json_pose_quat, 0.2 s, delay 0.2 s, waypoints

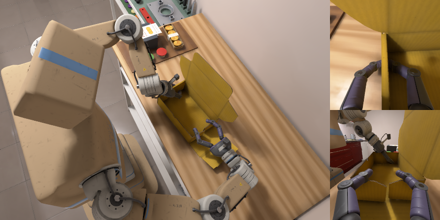R 459 -150 75, -12 99 -7, 99 12 -1, 54, tips 0 -37 146, 0 33 146. L 478 83 19, 67 11 -73, 13 -99 -3, 3, tips 0 12 144, 0 -7 145. Base. Camera 103 -357 936, 26 36 -90, 88 -48 6
{"right": {"position": [0.459, -0.150, 0.075], "rotation": [0.512, -0.486, -0.547, -0.450], "gripper": 0.054, "thumb": [0.000, -0.037, 0.146], "index": [0.000, 0.033, 0.146]}, "left": {"position": [0.478, 0.083, 0.019], "rotation": [0.036, -0.928, -0.056, -0.365], "gripper": 0.003, "thumb": [0.000, 0.012, 0.144], "index": [0.000, -0.007, 0.145]}, "base": [0.000, 0.000, 0.000]}

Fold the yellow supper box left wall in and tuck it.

{"right": {"position": [0.458, -0.149, 0.065], "rotation": [0.509, -0.488, -0.546, -0.453], "gripper": 0.055, "index": [0.000, 0.034, 0.146]}, "left": {"position": [0.478, 0.081, 0.010], "rotation": [0.055, -0.901, -0.046, -0.428], "gripper": 0.000, "thumb": [0.000, 0.009, 0.143], "index": [0.000, 0.000, 0.142]}}
